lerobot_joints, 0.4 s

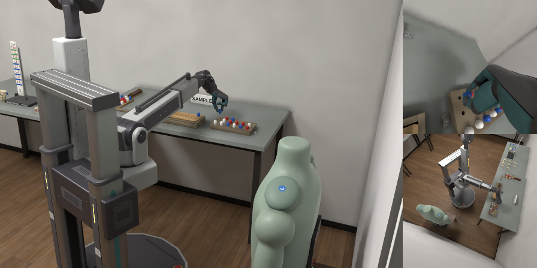R joints -11 99 138 -22 -69 37, 757 83 863, 0 0 -100, 91 -41 0, 0, tips 15 36 121, 16 62 122, 7 33 78, -8 29 70, -16 30 61. Torso joints 465. Base. Camera -931 -1347 1673, 67 62 -40, 69 -73 2
{"j1.pos": -10.8, "j2.pos": 99.1, "j3.pos": 137.8, "j4.pos": -21.7, "j5.pos": -68.8, "j6.pos": 37.5, "grip.pos": 0, "thumb_x.pos": 14.9, "thumb_y.pos": 36.1, "thumb_z.pos": 121.4, "index_x.pos": 15.8, "index_y.pos": 61.6, "index_z.pos": 122.1, "middle_x.pos": 6.5, "middle_y.pos": 32.6, "middle_z.pos": 77.7, "ring_x.pos": -8.1, "ring_y.pos": 29.4, "ring_z.pos": 70.4, "little_x.pos": -16.2, "little_y.pos": 29.9, "little_z.pos": 60.9, "t1.pos": 465.5, "forward.pos": 0.0, "left.pos": 0.0, "turn_left.pos": 0.0}

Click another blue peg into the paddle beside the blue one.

{"j1.pos": -17.6, "j2.pos": 101.2, "j3.pos": 87.9, "j4.pos": -24.8, "j5.pos": -73.4, "j6.pos": 43.1, "grip.pos": 0, "thumb_x.pos": 16.4, "thumb_y.pos": 52.0, "thumb_z.pos": 115.2, "index_x.pos": 17.8, "index_y.pos": 45.4, "index_z.pos": 117.3, "middle_x.pos": 6.6, "middle_y.pos": 31.2, "middle_z.pos": 72.4, "ring_x.pos": -8.1, "ring_y.pos": 28.1, "ring_z.pos": 65.4, "little_x.pos": -16.1, "little_y.pos": 30.2, "little_z.pos": 57.8, "t1.pos": 465.5, "forward.pos": 0.1, "left.pos": 0.0, "turn_left.pos": 0.0}
